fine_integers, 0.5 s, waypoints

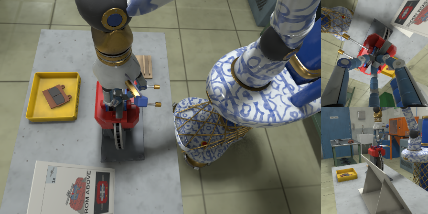R 558 60 326, 1 1 -100, 98 -21 0, 20, tips 0 -22 147, 14 7 148, -14 7 148. Base. Camera 570 286 754, -21 -36 -91, -95 28 11
55760,5961,32633,-24461,-19692,-138,1999,0,-2221,14685,1429,694,14788,-1432,687,14846,0,0,0

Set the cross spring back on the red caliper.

56170,3433,32311,-24505,-19706,-96,503,0,-2219,14687,1010,625,14626,-981,608,14697,1,0,0
